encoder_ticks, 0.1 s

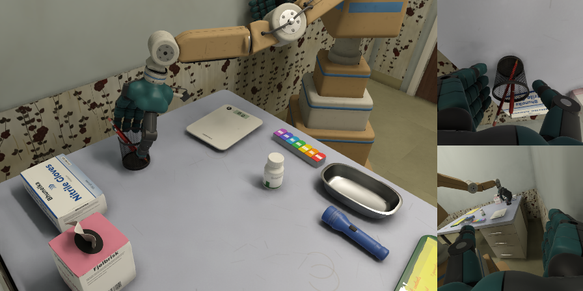R joints -40 58 114 157 -53 -12, 284 -272 193, 50 86 -7, 81 -49 -33, 156, tips 0 -96 181, 43 93 184, 14 93 184, -14 93 184, -43 93 184. L joints 51 40 34 -152 69 100, 708 587 91, 32 17 -93, -46 89 0, 99, tips 0 65 180, 43 -60 183, 14 -60 183, -14 -60 183, -43 -60 183. Torso joints 410. Camera 448 1404 714, 3 -79 -62, -100 -6 3
1597,2706,3350,3830,1447,1910,156,0,-96,181,43,93,184,14,93,184,-14,93,184,-43,93,184,2625,2499,2438,315,2832,3182,99,0,65,180,43,-60,183,14,-60,183,-14,-60,183,-43,-60,183,410

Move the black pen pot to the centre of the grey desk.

1597,2706,3350,3830,1446,1909,156,0,-96,181,43,93,184,14,93,184,-14,93,184,-43,93,184,2660,2489,2345,309,2775,3153,77,0,53,180,43,-48,183,14,-48,183,-14,-48,183,-43,-48,183,410
